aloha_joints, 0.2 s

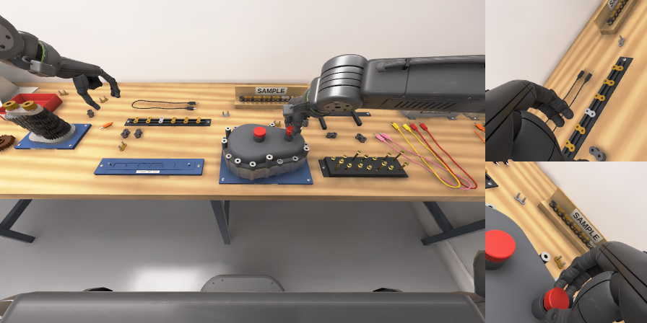R joints 117 48 -112 124 68 -66 75, 493 -131 1017, 0 0 -100, 99 12 0, 18, tips 13 22 105, 20 53 106, 5 52 105, -8 36 47, -18 35 43. L joints 111 73 -97 95 98 -65 0, 543 362 1071, 0 -1 -100, -92 39 0, 46, tips 13 -10 104, 20 -69 105, 5 -68 105, -8 -34 55, -18 -32 50. Torso joints 687. Base. Head 0 53. Camera 127 1 1349, 60 0 -80, 0 -100 0
[1.931, 1.269, -1.698, 1.659, 1.704, -1.128, -0.002, 0.57, 0.013, -0.010, 0.104, 0.020, -0.069, 0.105, 0.005, -0.068, 0.105, -0.008, -0.034, 0.055, -0.018, -0.032, 0.050, 2.040, 0.839, -1.946, 2.161, 1.187, -1.153, 1.311, 0.22, 0.013, 0.022, 0.105, 0.020, 0.053, 0.106, 0.005, 0.052, 0.105, -0.008, 0.036, 0.047, -0.018, 0.035, 0.043, 0.687, 0.000, 0.000, 0.000, 0.002, 0.921]

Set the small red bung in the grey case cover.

[1.931, 1.268, -1.699, 1.658, 1.704, -1.128, -0.002, 0.57, 0.012, -0.010, 0.104, 0.020, -0.069, 0.105, 0.005, -0.069, 0.105, -0.008, -0.033, 0.055, -0.018, -0.032, 0.050, 2.037, 0.839, -1.948, 2.161, 1.184, -1.152, 1.312, 0.24, 0.013, 0.021, 0.105, 0.020, 0.054, 0.106, 0.005, 0.054, 0.105, -0.008, 0.035, 0.048, -0.018, 0.035, 0.043, 0.687, 0.000, 0.000, 0.000, 0.001, 0.921]
